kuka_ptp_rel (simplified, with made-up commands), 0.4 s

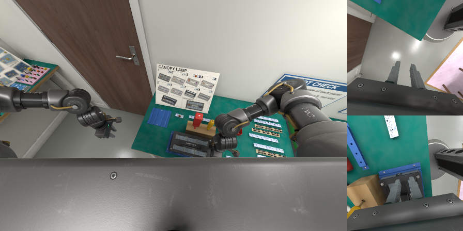R joints 68 29 -126 129 -63 -44 110, 259 -224 80, 0 0 -100, -97 25 0, 24. L joints 80 55 -118 123 -61 -24 -116, 352 349 141, 0 0 -100, -100 -1 0, 27. Torso joints 864. Base. Camera 116 0 782, 48 0 -88, 0 -100 0

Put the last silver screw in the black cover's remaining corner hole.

R: PTP_REL {A1 0.75, A2 17.43, A3 2.07, A4 -3.28, A5 8.64, A6 4.69, A7 -24.56}
L: PTP_REL {A1 0.00, A2 0.01, A3 0.01, A4 -0.08, A5 0.03, A6 0.06, A7 -0.08}
